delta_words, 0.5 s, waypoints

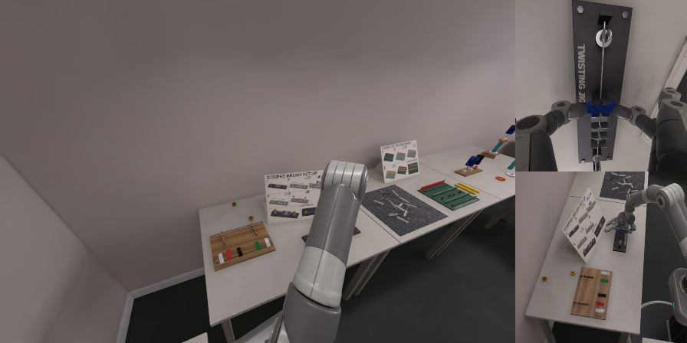R 410 807 621, -5 99 11, -34 -12 93, 41, tips 0 -35 158, 30 108 170, 0 29 161, -30 105 171. Camera 850, 0 55 84, 100 0 0

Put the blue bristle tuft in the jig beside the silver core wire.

R right 0 open 9t500496502i500498501m500505501r500500500
